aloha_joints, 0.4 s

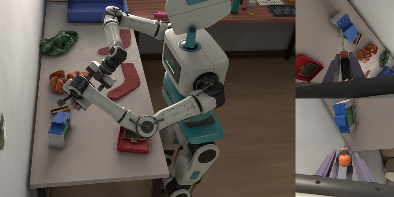R joints 106 19 -95 105 -116 79 -139, 549 -4 300, 64 9 -77, -60 68 -42, 53. L joints 73 10 -39 63 -105 100 80, 576 6 279, -1 -54 -84, 60 -68 43, 26. Torso joints 391. Base. Camera 732 1296 1403, -27 -72 -64, -95 30 7
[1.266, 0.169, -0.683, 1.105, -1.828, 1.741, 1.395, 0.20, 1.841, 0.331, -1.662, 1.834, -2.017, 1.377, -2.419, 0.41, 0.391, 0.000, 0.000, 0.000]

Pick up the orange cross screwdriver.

[1.266, 0.169, -0.683, 1.105, -1.828, 1.741, 1.395, 0.52, 1.841, 0.331, -1.662, 1.833, -2.017, 1.376, -2.419, 0.16, 0.391, 0.000, 0.000, 0.000]
